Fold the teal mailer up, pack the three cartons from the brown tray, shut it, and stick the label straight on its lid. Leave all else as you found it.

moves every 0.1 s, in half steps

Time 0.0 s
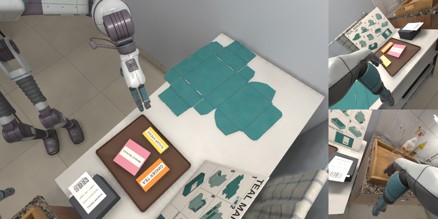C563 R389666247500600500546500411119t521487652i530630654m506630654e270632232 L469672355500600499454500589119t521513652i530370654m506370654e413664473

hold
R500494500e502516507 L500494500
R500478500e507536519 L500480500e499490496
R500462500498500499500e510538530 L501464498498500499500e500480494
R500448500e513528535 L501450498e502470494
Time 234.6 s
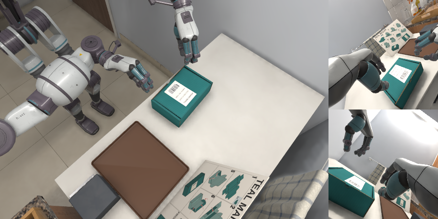C563 R479669361560565453553424463018t522538654i529577654m506577655e366650301 L517656389509597477464525590035t522470654i530414654m506415654e464646525

done
